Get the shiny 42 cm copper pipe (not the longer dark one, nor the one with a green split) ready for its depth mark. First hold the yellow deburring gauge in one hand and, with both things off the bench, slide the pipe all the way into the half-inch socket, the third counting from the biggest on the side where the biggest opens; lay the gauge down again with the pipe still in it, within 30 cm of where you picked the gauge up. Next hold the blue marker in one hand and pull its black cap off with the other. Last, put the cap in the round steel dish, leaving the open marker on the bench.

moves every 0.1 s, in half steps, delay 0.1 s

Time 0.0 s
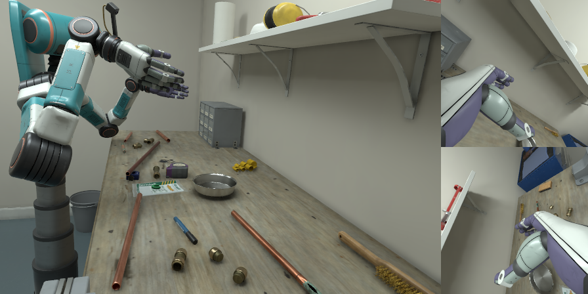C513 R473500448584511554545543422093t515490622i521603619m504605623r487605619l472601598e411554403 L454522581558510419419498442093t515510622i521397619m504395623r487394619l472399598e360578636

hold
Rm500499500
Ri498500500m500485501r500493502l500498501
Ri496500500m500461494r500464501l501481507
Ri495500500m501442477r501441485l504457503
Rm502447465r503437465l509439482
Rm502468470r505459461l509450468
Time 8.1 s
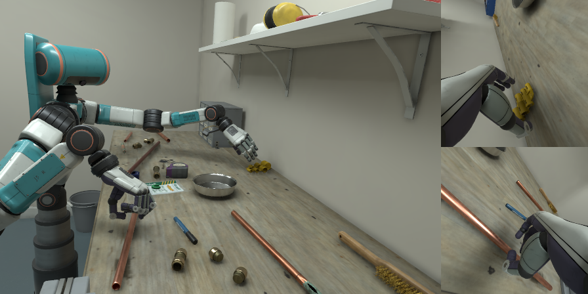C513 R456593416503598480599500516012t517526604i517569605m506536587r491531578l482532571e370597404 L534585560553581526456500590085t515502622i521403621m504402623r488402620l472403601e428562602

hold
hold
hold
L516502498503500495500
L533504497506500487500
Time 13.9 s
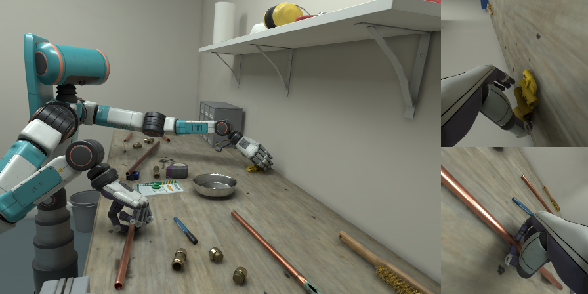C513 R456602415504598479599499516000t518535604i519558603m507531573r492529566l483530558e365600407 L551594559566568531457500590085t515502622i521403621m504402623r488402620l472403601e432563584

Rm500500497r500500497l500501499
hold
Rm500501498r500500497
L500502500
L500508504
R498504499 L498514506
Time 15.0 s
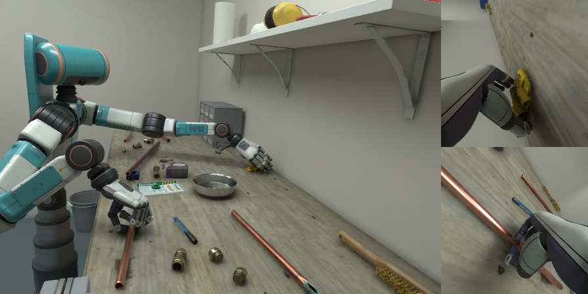C513 R456602415504598480599499516000t518536604i519559603m507532570r492529564l483531556e365600407 L551596560566568531457500590085t515502622i521403621m504402623r488402620l472403601e432564584

Lt500495500i500505501m500505500r500504500l500501501
L499498502r500504500
Lt500495500i500504501m500505500r500504500l500503501
Lt500496500i500503501m500505500r500504500l501504502
Rt503526477i506475479 Li500505501m500505500r500504500l500503501
Lt500497500m500505500r500504500l501500500
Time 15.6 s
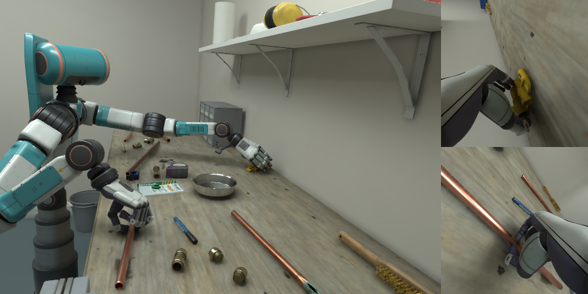C513 R456602415504598479599499516000t518536604i519559603m507532570r492529564l483531556e365600407 L551596560566568531457500590072t515496622i521409622m504409623r488407620l472406602e432564584

Li500505500m500505500r500504500l500502501
Lt500497500i500504500m500505500r500504500l500504501
Li500504500m500505500r500504500
Lt500497500i500505500m500505500r500504500l500503501
Lt500497500i500506500m500505500r500504500l500498500
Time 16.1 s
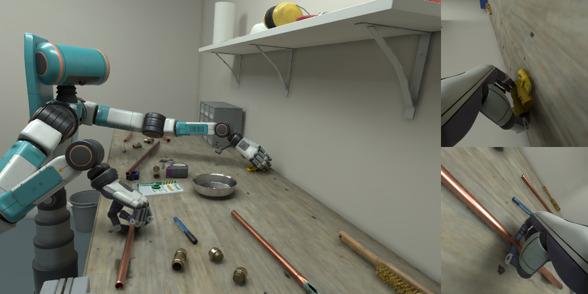C513 R456602415504598479599499516000t518536604i519559603m507532570r492529564l483531556e365600407 L551596560566568531457500590061t515492622i521416623m504417623r488413620l472411604e432564584

Lt500497500m500505500r500504500
Lt500497500i500505500m500505500r500505500l501500500
Lt499502500i500502500m499500500r500505500l500503501
Lt500486498i500507499m500503499r500507500l500506502
Lt501472494i500513498m500507498r500506500l500508502
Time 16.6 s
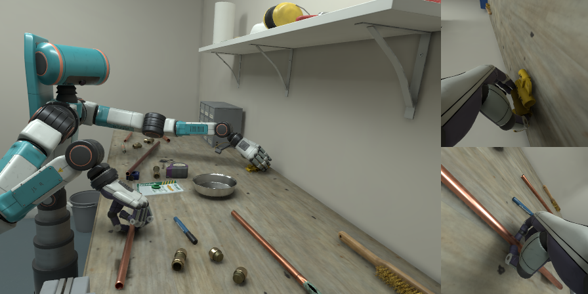C513 R456602415504598479599499516000t518536604i519559603m507532570r492529564l483531556e365600407 L551596560566568531457500590055t515491622i521422623m504421623r488420620l472411604e432564584

Lt503462490i499518497m501511497l500510503
Lt503466491i499519498l500510502
Lt504467490i499522496m501513497r500504500l500509502
R501504498 L500502500t504467490i499525496m500507499
R502504501 L501502503i499527496m500505500
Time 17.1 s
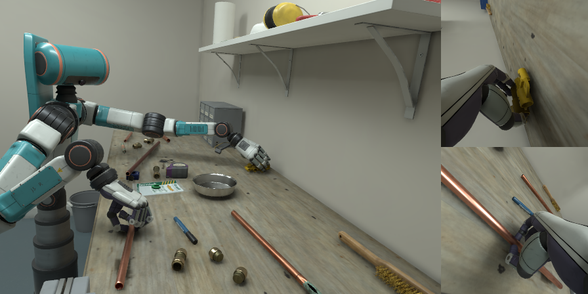C513 R456602415504598479599499516000t518537604i519560603m507532570r492529564l483531556e365600407 L551596560567568531458500591044t515483622i522420623m504428621r488427620l472425608e432564584

Li498527495m501502500
hold
hold
Li498526496
R499504497
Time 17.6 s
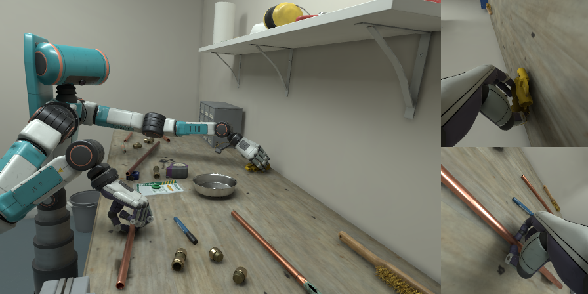C513 R456602415504598480599499516000t518537604i519560603m507532570r492529564l483531556e365600407 L551596560567568531457501590043t515482622i522419623m504429622r488429620l472426608e432564584

hold
R498498499 L498498499t505469490i498528495
R500478500 L489480495
R501452503500496500500 L477460492499498502500e494488542
R502432516504488498500 L468444487494494506500
R506432528508478495500 L464442482491488511500
